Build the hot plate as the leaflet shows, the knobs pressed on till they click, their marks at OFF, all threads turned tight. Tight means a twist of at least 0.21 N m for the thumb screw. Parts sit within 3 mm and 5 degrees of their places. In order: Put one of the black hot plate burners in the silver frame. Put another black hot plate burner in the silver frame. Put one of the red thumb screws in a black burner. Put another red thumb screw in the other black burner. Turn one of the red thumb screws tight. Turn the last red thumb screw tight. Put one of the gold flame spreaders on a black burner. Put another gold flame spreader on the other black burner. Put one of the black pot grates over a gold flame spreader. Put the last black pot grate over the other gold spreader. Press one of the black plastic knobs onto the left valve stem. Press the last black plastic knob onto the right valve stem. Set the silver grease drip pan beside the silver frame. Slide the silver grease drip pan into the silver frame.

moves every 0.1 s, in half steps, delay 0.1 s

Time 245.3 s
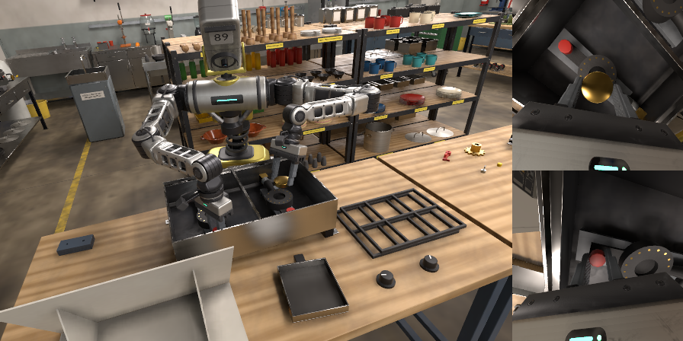C530 R464651423500600500429500571026e412597473 L514637465478594475425500567054e591587511

L501500502
hold
hold
hold
R500500500500534500500
R500500500500568500500
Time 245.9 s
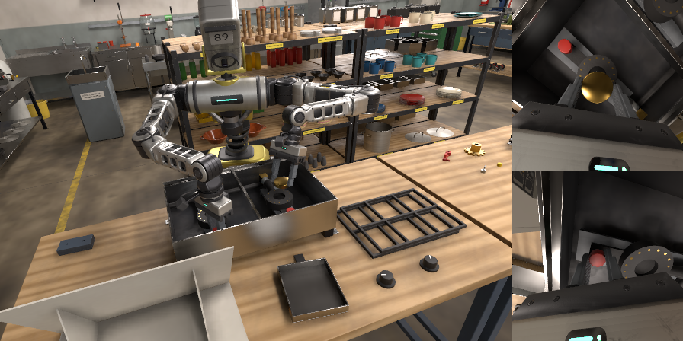C530 R464651423500600500431500572026e412597473 L514637465478594475425500566054e591587511

R500500500500582500500
R500500500500584500500
R501500502500584500500
R498500501500578500500
R498500501500550500500
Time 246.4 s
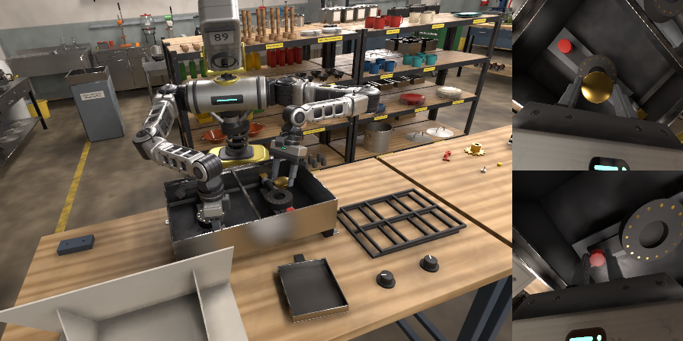C530 R464650423500600500496500600027e412598473 L514637465478594475425500566054e591587511

hold
hold
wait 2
R499500503501502502500
hold
hold
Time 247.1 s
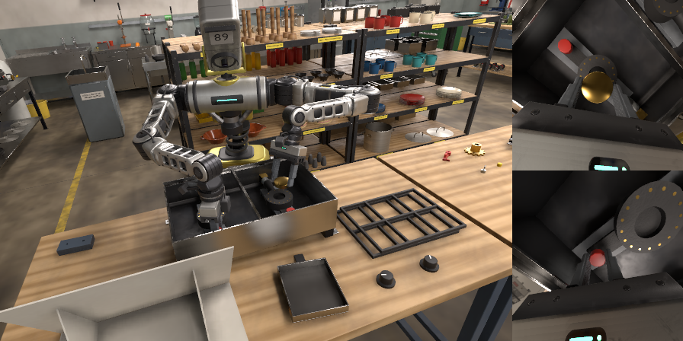C530 R464650423500600499512501599026e412598473 L514637465478594475425500566054e591587511

R499500503502502499516 L489516486
L480532475499500503500
R500500500500500500500 L484534482
R499494498 L494526494
R497462499500498500500 L500522500
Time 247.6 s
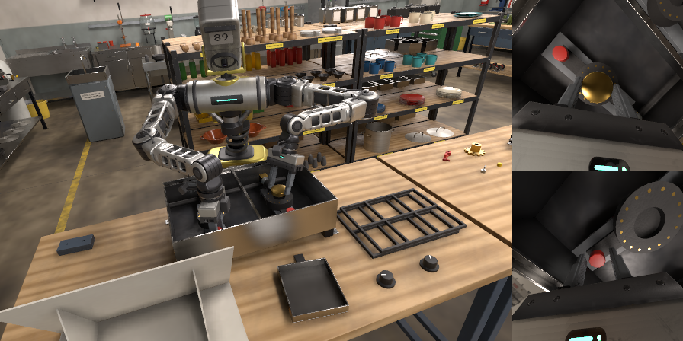C530 R464651423500600500512500599042e412599473 L511643461477594475425500566054e589590507

R489430497499494503538 L501518502
R455418488500478512500 L501512502
R421422479501462521500
R396424466496456524500
R387436467496456524500
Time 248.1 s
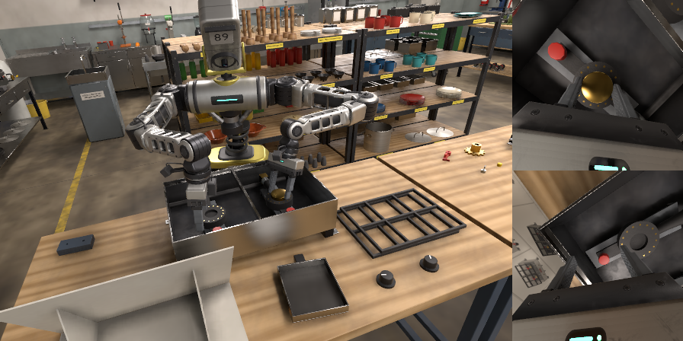C530 R452633420490600499493500600080e410589472 L511646462477594474425500566054e589591508

R382450465494456525500
R380462462492454524500
R379476460492454524500
R377486459489456524500
R379502460487456520500
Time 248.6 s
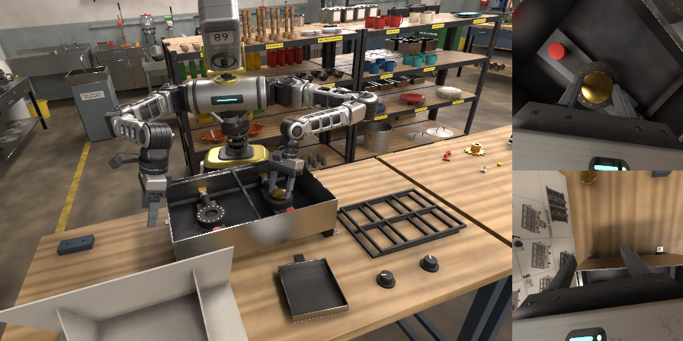C530 R420622410472595485452500588080e394581475 L511646462477594474425500566054e589591508

R381518461486454518500
R388538461484454520500
R396554461481454519500
R408572466481456514500
R417582469480456513500
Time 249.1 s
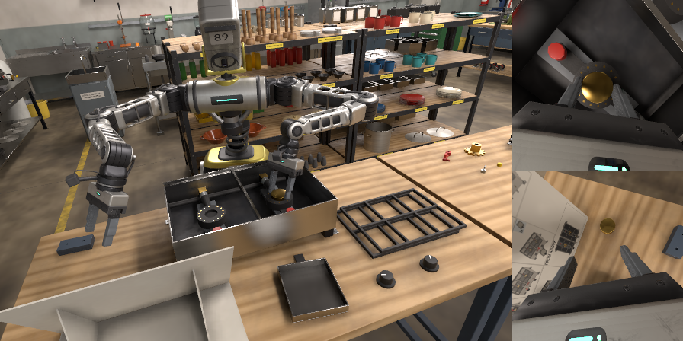C530 R390631399468585458420500560080e374584484 L511646462477594474425500566054e589591508

R425590471477454512500
R431592472478456509500
R440584476479460508500
R452568480482468504500
R474538488489480502500
